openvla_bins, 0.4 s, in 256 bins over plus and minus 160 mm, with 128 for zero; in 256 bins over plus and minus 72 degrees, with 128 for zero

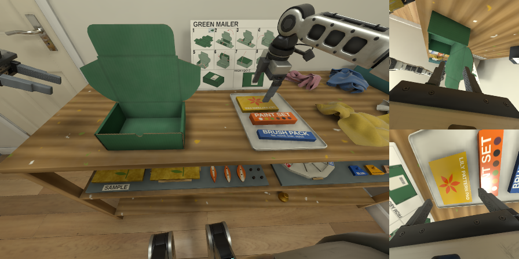R 257 -159 504, -1 58 81, 5 81 -58, 110. L -369 -117 331, 82 19 54, -28 -70 66, 44. Base. Head -8 46. Camera 1143, 0 -69 -72

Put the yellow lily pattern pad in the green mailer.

136 132 139 128 128 128 255 125 125 128 130 131 120 102 128 128 128 128 128
